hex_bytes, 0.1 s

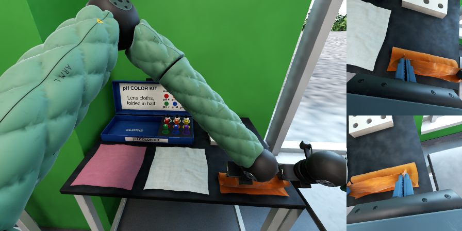R 407 501 416, 4 82 57, 100 0 -7, 3. L 235 499 426, 5 82 57, 100 0 -8, 2. Base. Camera 1387, 0 50 87, 100 1 0

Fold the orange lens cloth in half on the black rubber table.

800800800800800800F81800800800800800800F76800800800
